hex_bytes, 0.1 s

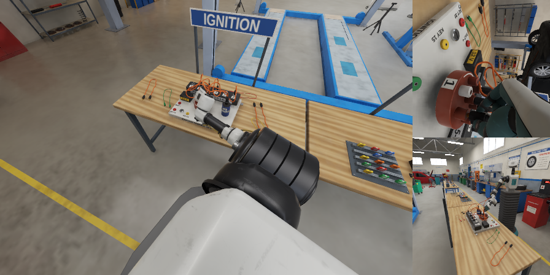R -1 595 711, 46 63 62, -79 -2 61, 2, tips 13 35 123, 15 60 126, 7 45 62, -10 43 56, -22 42 51. Base. Head -52 55. Camera 737, 0 82 57, 100 0 0

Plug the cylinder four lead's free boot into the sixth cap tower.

7E68107E6800800800FFF7D073785A7D38DF86D800800800800800800800800800800800800800800
